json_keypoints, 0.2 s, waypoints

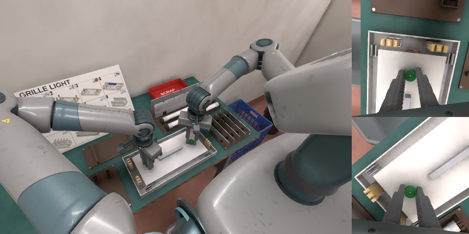R 424 -105 48, 0 1 -100, 69 73 0, 23. L 417 116 48, 0 1 -100, 96 29 0, 23. Base. Camera 54 221 734, 57 -37 -73, -51 -86 3
{"right": {"points": [424.2, -105.6, 168.2, 409.4, -120.6, 48.1, 439.0, -89.2, 48.3]}, "left": {"points": [417.0, 114.8, 167.6, 437.7, 121.8, 47.6, 396.4, 109.4, 47.5]}, "base": [0.0, 0.0, 0.000]}

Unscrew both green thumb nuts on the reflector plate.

{"right": {"points": [424.2, -105.7, 168.2, 416.7, -120.0, 48.1, 431.1, -90.2, 48.3]}, "left": {"points": [417.2, 115.9, 167.7, 430.7, 124.9, 47.6, 403.4, 106.3, 47.7]}, "base": [0.0, 0.1, 0.000]}
